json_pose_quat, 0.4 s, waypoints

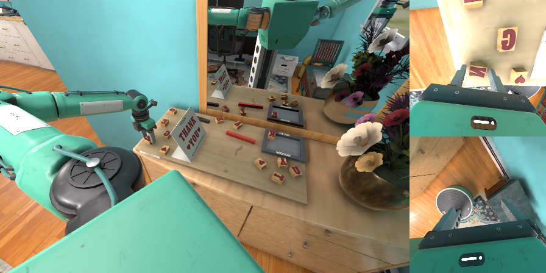R 374 -439 347, 0 0 -100, 1 -100 0, 110. L 273 691 47, 0 -1 -100, 25 -97 1, 54. Base. Head 50 44. Camera 117 77 617, 45 55 -70, 77 -64 0
{"right": {"position": [0.374, -0.439, 0.347], "rotation": [0.002, -1.000, -0.003, 0.001], "gripper": 0.110}, "left": {"position": [0.273, 0.691, 0.047], "rotation": [0.004, 0.992, 0.126, 0.000], "gripper": 0.054}, "base": [0.000, 0.000, 0.000], "head": [0.877, 0.763]}

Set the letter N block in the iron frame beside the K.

{"right": {"rotation": [0.002, -1.000, -0.002, 0.000]}, "left": {"gripper": 0.033}}
